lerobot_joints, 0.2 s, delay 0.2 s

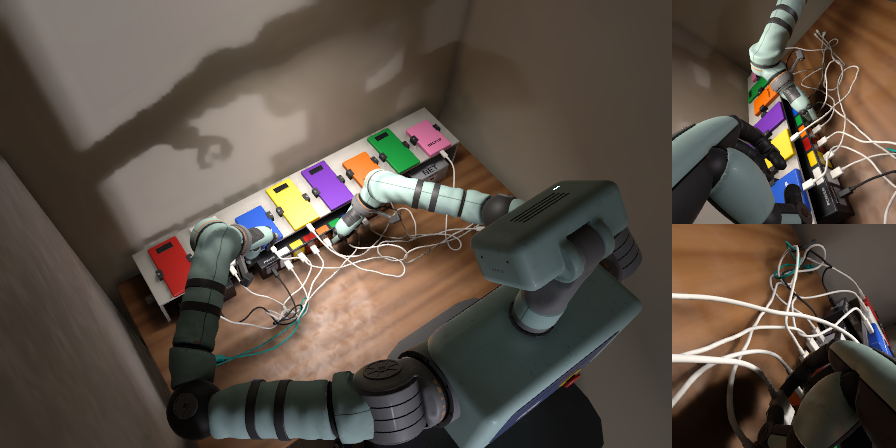R joints 46 18 -42 65 90 -70 -45, 510 -17 833, 16 3 -99, -4 100 2, 5, tips 15 26 91, 15 50 92, 6 38 52. L joints 48 67 -38 103 120 -77 -17, 473 228 1043, 9 2 -100, -26 97 0, 9, tips 15 -24 90, 14 -55 92, 5 -36 62. Torso joints 316. Base. Camera -86 446 2074, 44 -32 -84, -56 -83 2
{"right_j1.pos": 46.2, "right_j2.pos": 18.1, "right_j3.pos": -41.9, "right_j4.pos": 65.0, "right_j5.pos": 89.8, "right_j6.pos": -70.2, "right_j7.pos": -45.5, "right_grip.pos": 6, "right_thumb_x.pos": 15.2, "right_thumb_y.pos": 26.2, "right_thumb_z.pos": 90.7, "right_index_x.pos": 15.0, "right_index_y.pos": 50.4, "right_index_z.pos": 91.9, "right_middle_x.pos": 5.7, "right_middle_y.pos": 37.5, "right_middle_z.pos": 52.1, "left_j1.pos": 48.4, "left_j2.pos": 67.1, "left_j3.pos": -37.7, "left_j4.pos": 103.0, "left_j5.pos": 119.6, "left_j6.pos": -77.4, "left_j7.pos": -17.4, "left_grip.pos": 12, "left_thumb_x.pos": 14.6, "left_thumb_y.pos": -23.7, "left_thumb_z.pos": 90.4, "left_index_x.pos": 14.4, "left_index_y.pos": -55.2, "left_index_z.pos": 91.8, "left_middle_x.pos": 5.5, "left_middle_y.pos": -36.2, "left_middle_z.pos": 62.5, "t1.pos": 316.3, "forward.pos": 0.0, "left.pos": 0.0, "turn_left.pos": 0.0}

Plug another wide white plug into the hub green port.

{"right_j1.pos": 46.5, "right_j2.pos": 17.9, "right_j3.pos": -41.7, "right_j4.pos": 64.1, "right_j5.pos": 90.1, "right_j6.pos": -70.2, "right_j7.pos": -46.2, "right_grip.pos": 0, "right_thumb_x.pos": 15.4, "right_thumb_y.pos": 37.2, "right_thumb_z.pos": 85.6, "right_index_x.pos": 17.0, "right_index_y.pos": 40.5, "right_index_z.pos": 86.9, "right_middle_x.pos": 5.7, "right_middle_y.pos": 37.6, "right_middle_z.pos": 52.0, "left_j1.pos": 48.4, "left_j2.pos": 67.0, "left_j3.pos": -37.7, "left_j4.pos": 102.9, "left_j5.pos": 119.7, "left_j6.pos": -77.4, "left_j7.pos": -17.4, "left_grip.pos": 11, "left_thumb_x.pos": 14.6, "left_thumb_y.pos": -23.3, "left_thumb_z.pos": 90.7, "left_index_x.pos": 14.2, "left_index_y.pos": -54.9, "left_index_z.pos": 91.7, "left_middle_x.pos": 5.5, "left_middle_y.pos": -36.2, "left_middle_z.pos": 62.7, "t1.pos": 316.3, "forward.pos": 0.2, "left.pos": 0.0, "turn_left.pos": 0.0}
